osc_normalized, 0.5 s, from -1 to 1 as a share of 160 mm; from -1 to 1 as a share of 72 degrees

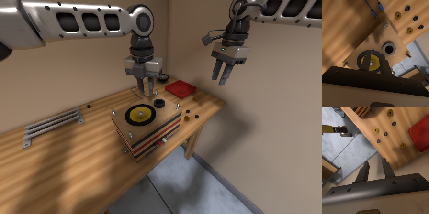R 519 -229 1115, 0 1 -100, 97 23 0, 37. L 471 53 1086, 3 0 -100, -26 -97 -1, 25. Base. Head 0 40. Camera 125 0 1303, 77 0 -64, 0 -100 0

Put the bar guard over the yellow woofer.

[0.000, 0.000, 0.000, 0.000, 0.000, 0.000, 0.33, -0.027, 0.833, -0.037, 0.003, 0.005, -0.145, 0.55, 0.000, 0.000, 0.000, 0.000, 0.000]
